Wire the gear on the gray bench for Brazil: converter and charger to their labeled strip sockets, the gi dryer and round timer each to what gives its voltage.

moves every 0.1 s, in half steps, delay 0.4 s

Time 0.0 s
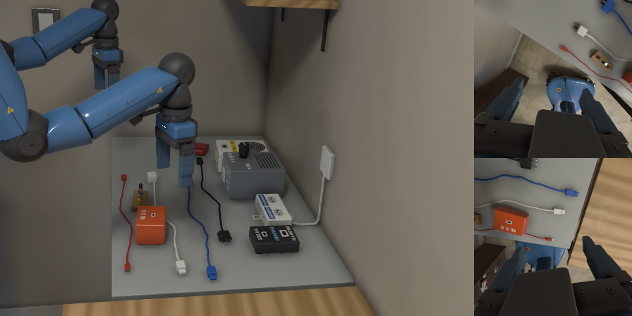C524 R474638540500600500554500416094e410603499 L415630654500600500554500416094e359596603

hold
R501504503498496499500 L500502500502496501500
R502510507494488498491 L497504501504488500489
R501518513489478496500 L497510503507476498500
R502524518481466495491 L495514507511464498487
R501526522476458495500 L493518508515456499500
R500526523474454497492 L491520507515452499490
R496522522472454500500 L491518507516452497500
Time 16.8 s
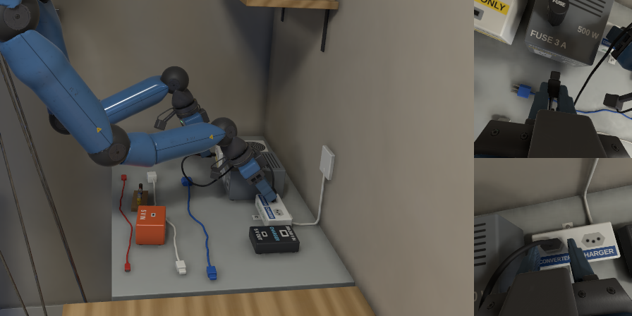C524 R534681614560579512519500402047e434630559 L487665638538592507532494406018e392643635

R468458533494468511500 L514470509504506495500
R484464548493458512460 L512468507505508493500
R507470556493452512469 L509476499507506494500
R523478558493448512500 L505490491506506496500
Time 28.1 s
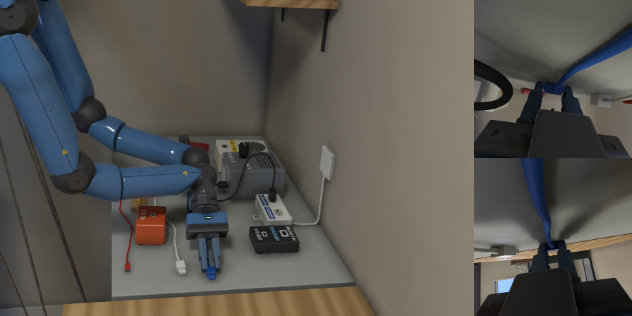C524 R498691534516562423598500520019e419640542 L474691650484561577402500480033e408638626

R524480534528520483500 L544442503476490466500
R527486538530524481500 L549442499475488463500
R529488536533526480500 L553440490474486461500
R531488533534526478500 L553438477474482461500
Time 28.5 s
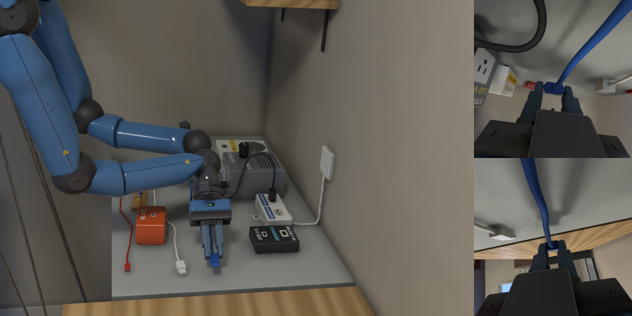C524 R500683537514567427599494513019e421640543 L477680651490568572403509478033e406638628

R533486527534526478500 L552440464476478461500
R532486523534526478500 L553444449477474464500
R534488517534526478500 L556450435476472468500
R537488514536528479500 L556458425473472469500
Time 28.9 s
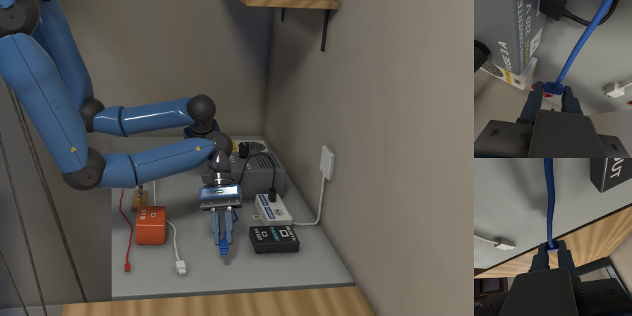C524 R506680545513581442597479491019e427638544 L488667650506582557412531464033e410637630

R538488512536528479500 L555466416473472471500
R540488513536528479500 L554474411473472471500
R539488515536528479500 L552484411473472471500
R539488515536528479500 L552492413471472470500
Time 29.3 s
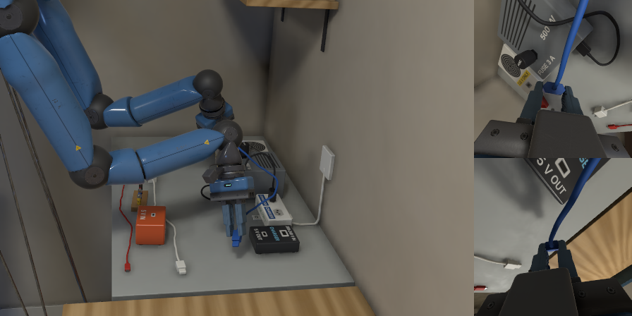C524 R513677549517591462588469465019e430636543 L501655637519588544432544441033e418633626

R539488515536528479500 L552502417469472469500
R541490517537528480500 L553514426469474467500
R542492520537526480500 L555528439469474469500
R544492520537526480500 L554540447470472472500
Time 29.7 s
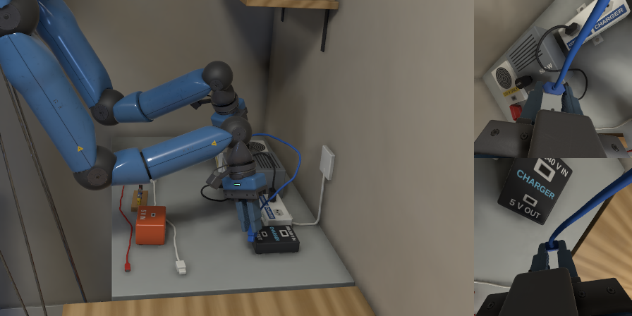C524 R522675553526595483572470438019e432636540 L513650618531590531458542420033e425628620

R542492520537528480500 L553552462472470472500
R540492519537528482500 L550562474471470474500
R539492517537524482500 L542568484472472479500
R536492513534522483500 L535568492477474483500
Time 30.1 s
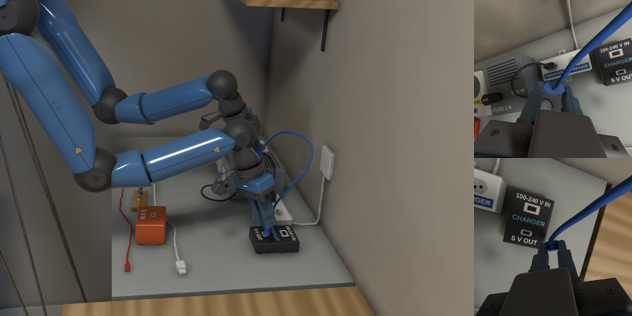C524 R532672557539592504553481417019e433636538 L525654603546587519485528405033e426626617

R525494507524518488500 L525554496483480487500
R514496503515512493500 L513536500488488493500
R506498502 L504520501495494496500
hold
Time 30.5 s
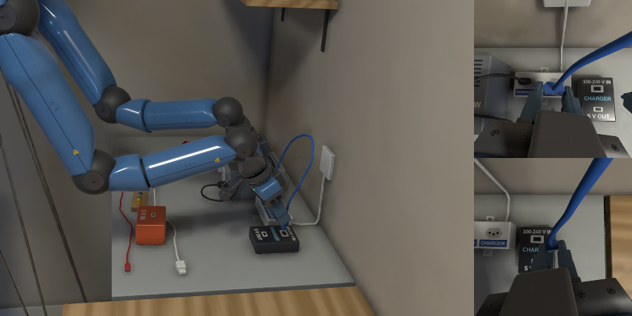C524 R541671561553582520533501406019e432636536 L536668597557581513511508401033e428625616

L499500502500500500500
hold
hold
L499506502
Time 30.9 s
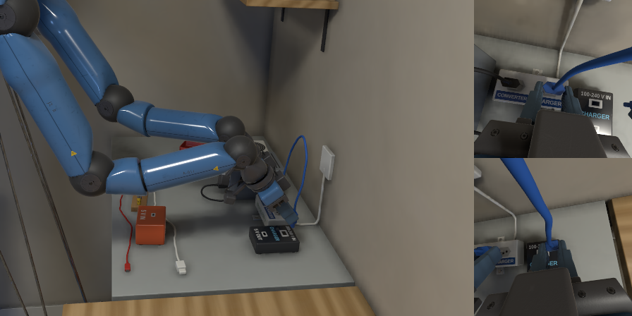C524 R544670561558578523526509404019e432637536 L539675596560579512519500402033e428624616

L499512504
L499514504
L499514502
L498516499
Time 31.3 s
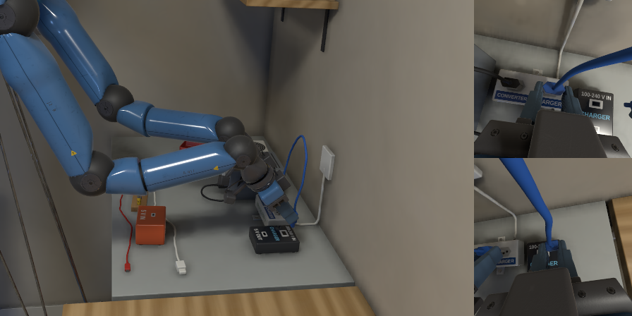C524 R544670562558578523526509404019e432637536 L539675596560579512519500402033e429624616

L498520499
L497524501499500502500
L499528502
L499532502500500506500
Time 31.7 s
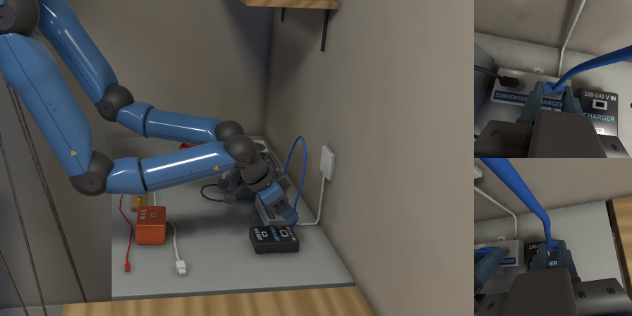C524 R544670562558578523526509404019e432637536 L539679597560579512519500402033e429624617

L499534502
L499544502500502506500
L499546502499502508500
L497544501
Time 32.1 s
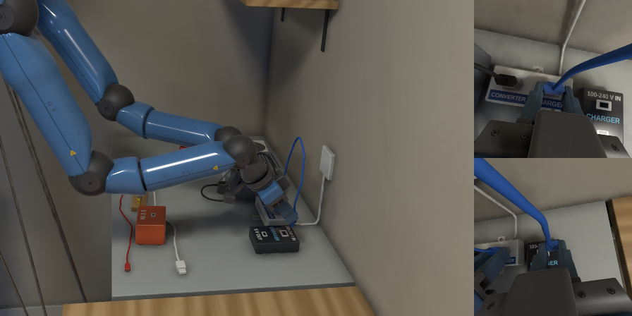C524 R543670562558578523526509404019e432637536 L539682597560579512520500402033e430623616

hold
hold
L497542501
L497530501499502508500
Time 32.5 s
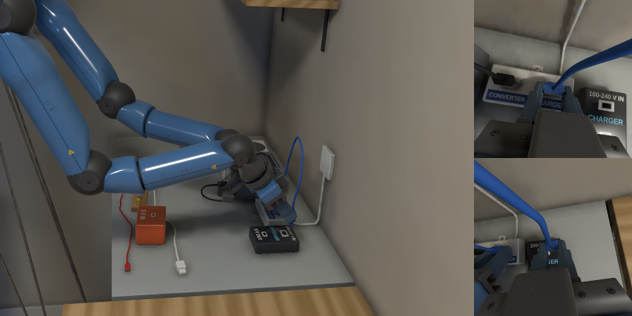C524 R543669562559578523526509404019e432637536 L539683597560579512520500402033e431622616

L497516501500502506500
L497506501500500504500
L497498501499500502500
R500498500501500498500 L498496499
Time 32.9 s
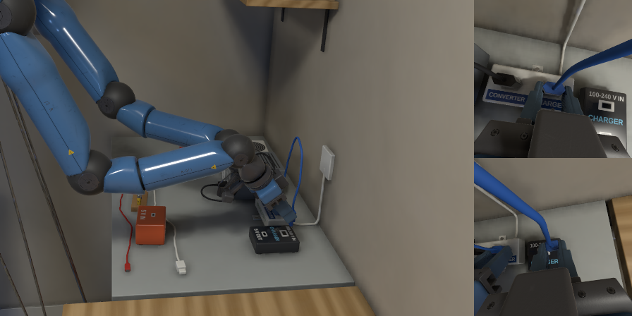C524 R543670562559578523526509404019e432637536 L539683597560579512520500402033e430623616

hold
hold
hold
hold
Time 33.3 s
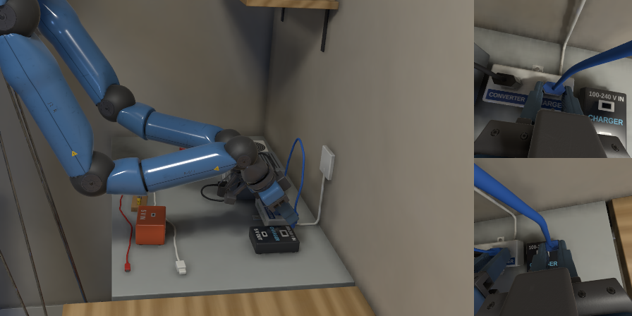C524 R544670561558578523526509404019e432637535 L539683597560579512520500402033e429624616

hold
L497496501500502500514
hold
hold
hold
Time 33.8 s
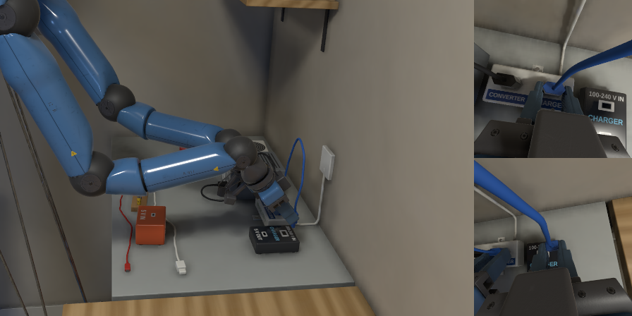C524 R544670561559577524526509404019e431637535 L539683597560579512520500402033e429624616

hold
hold
hold
L494492498
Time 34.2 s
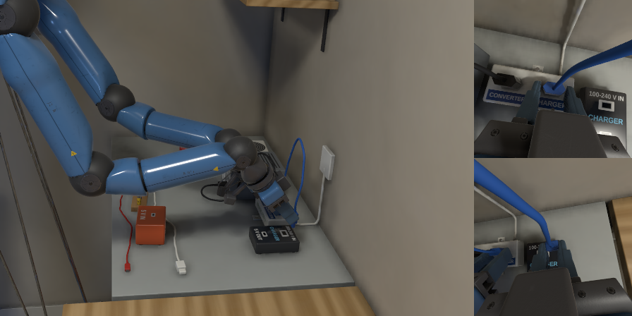C524 R544670562559577524526509404019e431637535 L539683597560579512519500402047e429624617

L486482497
L474468495
R497498501 L466454494500498500500
R497498503 L456444497497492501500
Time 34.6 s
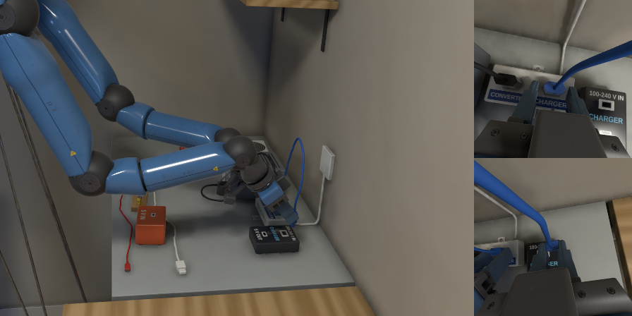C524 R544670562559577524526509404019e431637536 L538682597560579512519500402047e428624617

R499498504498502499500 L450440503496482500500
R500498506 L441438514494470498500
R499498508498502499500 L435440527493462497497
R497498509498502499500 L427448541490456498500
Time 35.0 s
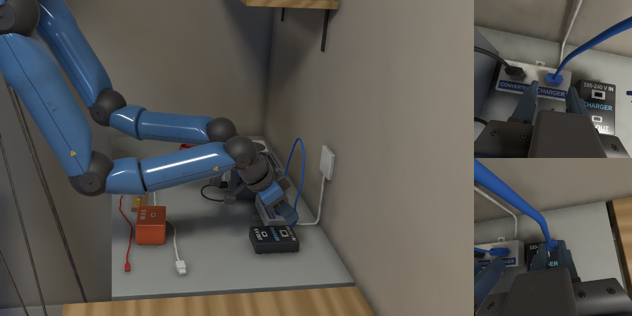C524 R544670562559577524526509404019e431637536 L531672596559579512522499402047e422629618

R497498509496502499500 L424460555490452498500
R498500510 L424474568492454499500
R498500510497502501500 L425486575494456500497
R497500507497502501500 L426496579494456500500
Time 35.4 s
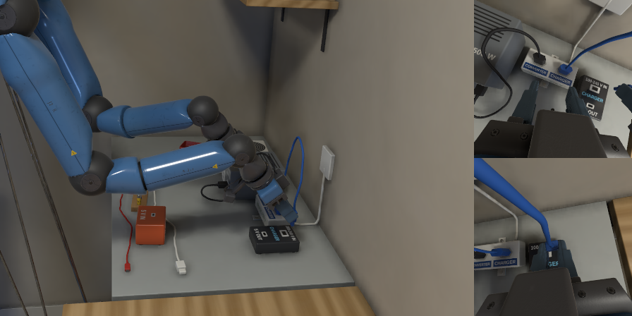C524 R544670563559578521525508403019e431637536 L516659601556580523547493412047e413634619

R497498507498502499500 L426504579493456502500
R497498509498502499500 L424510578493456502500
R498496510498502499500 L423514576496456500500
R499498508498502499500 L420520571496458500500
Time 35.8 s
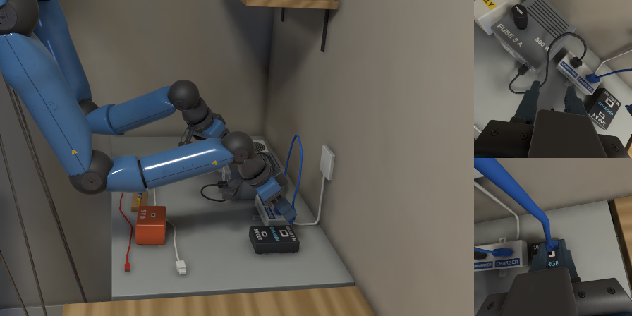C524 R543670565560578519523505403019e431637538 L499656617547581535573487433043e404639624

R497500507496502499500 L418528566493458502500
R495504507 L418538559492456504500
R495508509498502499500 L418544553494458504500
R495514509497502501500 L419552547493460506500
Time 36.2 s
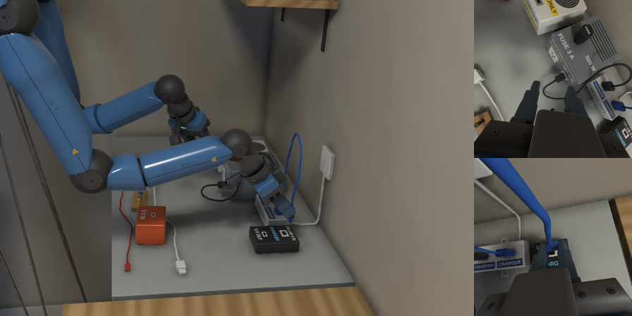C524 R543670567560578517522504403019e431637539 L482659633534583544590484460043e393642630

R495518507497502501500 L421558541493460508500
R495522507497502501500 L426558532493464508500
R496522505 L433554526495468507500
R497516503497500501500 L449540517498476506500
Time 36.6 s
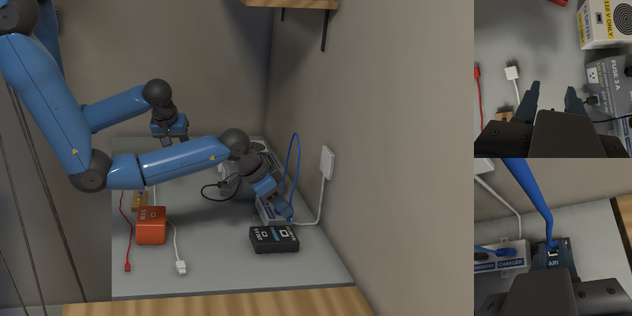C524 R542672569561578514521502402019e430637540 L464668645517587547599486492043e381644634

R497512503 L467526509499486504500
L485514505497494503500
L495504502499498502500
hold
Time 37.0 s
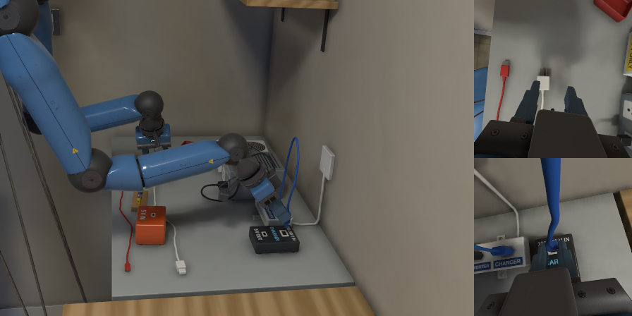C524 R541676570560579512520500402019e429637540 L449680651501589546598491516043e372644636

hold
R498506499
R498512499502502501500
R498514499
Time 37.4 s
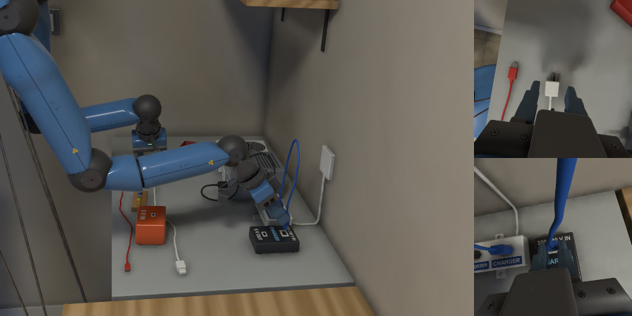C524 R541677571560579512520500402019e429637540 L447682651498589545598492519043e371644636

R500514500
R500518500
R500520500
R498522499499500502500
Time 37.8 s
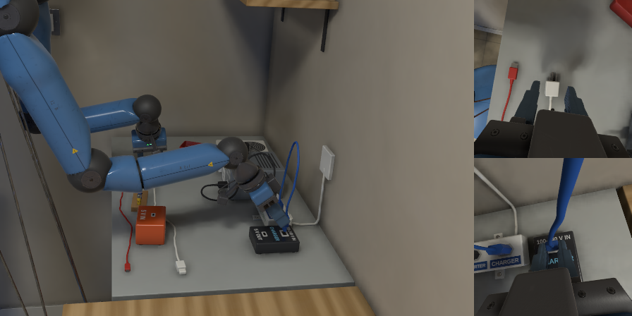C524 R541679570560579512519501402019e429637540 L447682651498589545598492519043e371644636

R498528499499500504500
R498534499
R498538499500500506500
R498534499499500508500
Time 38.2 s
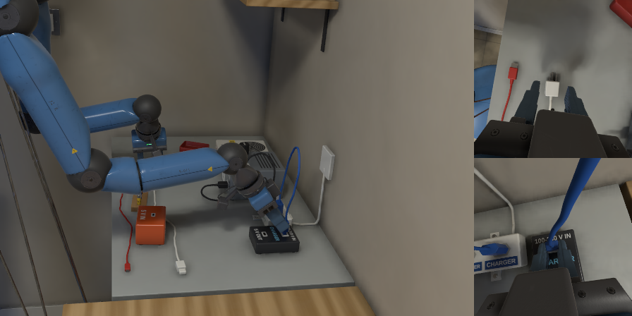C524 R541682571560579512519501402019e429637540 L447681651498589545598492519043e371644636

hold
hold
R498532499
R498522499
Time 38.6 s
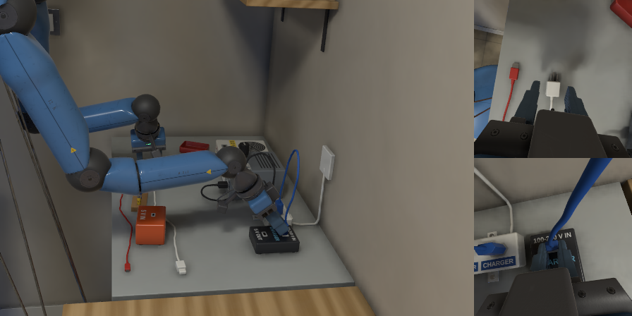C524 R541684571561578512519500402019e429637540 L446681651499589545598492519043e371644636

R499512497500500506500
R498504499500500504500
R498498499501498503500
R498496499
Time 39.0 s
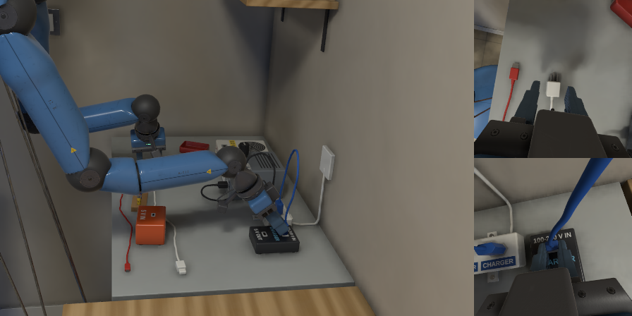C524 R541684571561579511519500402019e429637540 L447681651499589545598492519043e371644636

R498496499500500500500
R500496500
L500500500
hold
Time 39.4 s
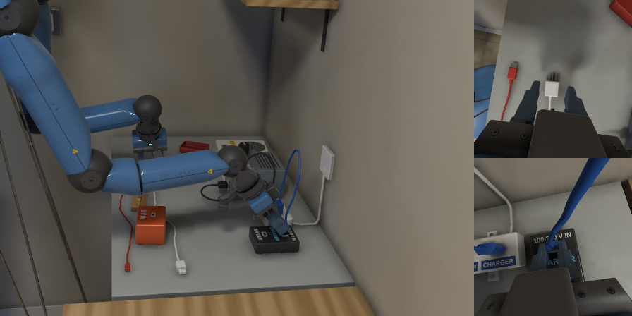C524 R541684571559579512520501402019e429637540 L447682651498589545598492519043e371644636

R500496500500500500513
hold
hold
hold
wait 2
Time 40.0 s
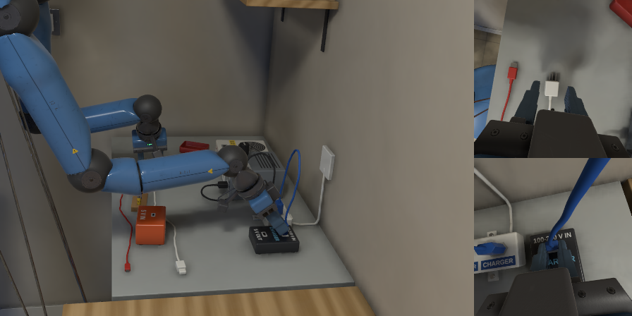C524 R541683570559580512519500402019e429637540 L447682651498589545598492519043e371644636

R498500499
R492494499
R486484497
R476470495
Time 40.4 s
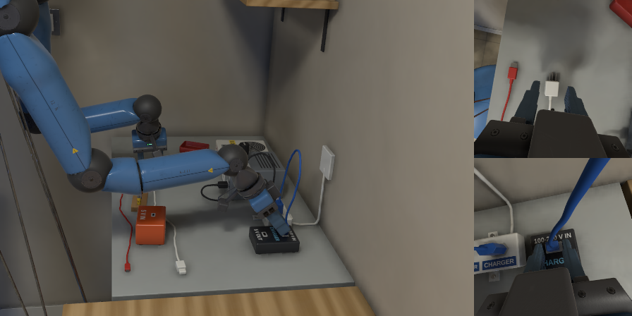C524 R541683570560579512519500402032e429637540 L447682651498589545598492519043e371644636

R465460491
R454464485495496502500 L493500502
R446478478486490503500 L485502505
R437502468476484506500 L475504510
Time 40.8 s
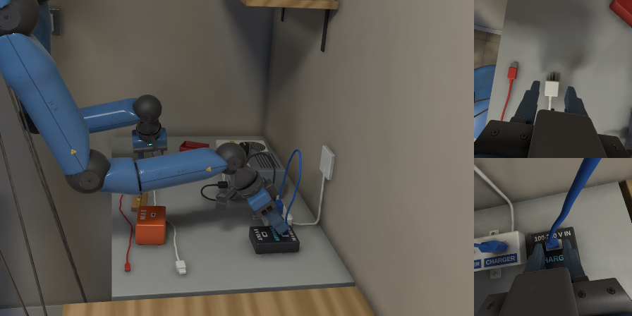C524 R538680570560579512519500402032e426638539 L447682651498589545598492519043e371644636

R429520461469478510500 L465506513499498502500
R427530456465474513500 L461508513
R429534455463474514500 L460508515501498503500
R435534457463474514500 L461508513501498503500
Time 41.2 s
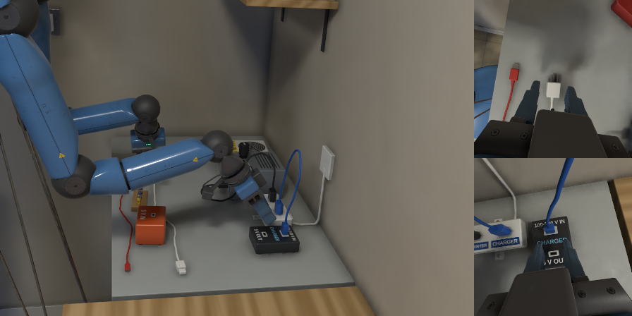C524 R528674566558581509524493403032e417641537 L445682652498589545598492519043e367644637

R442528461468476512500 L465506513
R455520471476482508500 L475504510
R471514481485488507500 L483502504500498500500
R486506491492494504500 L490502503
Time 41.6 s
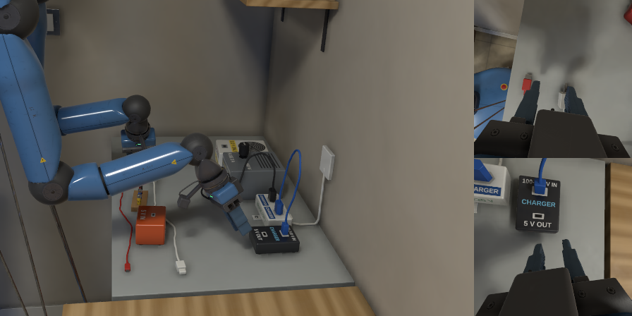C524 R512681556549587496544472415032e407643534 L437684655496589545598494520043e359643637

R497502497
hold
hold
R500498500 L500498500
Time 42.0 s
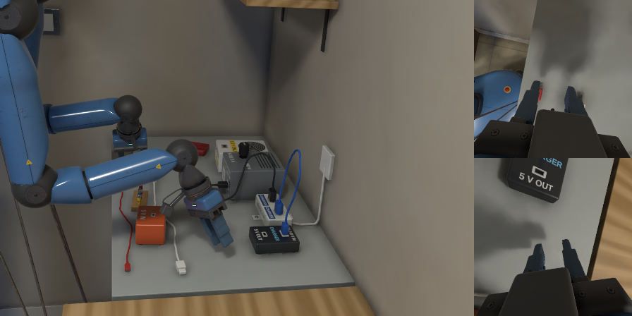C524 R503685550545589488556462427032e402644532 L431685657496589545597494521043e355642638

R500488500e502490501 L500488500e502490501
R500472500e502472501 L500474500e502474501
R500462500e502460501 L500462500e502462501
R500460500e502458501 L500460500e502460501
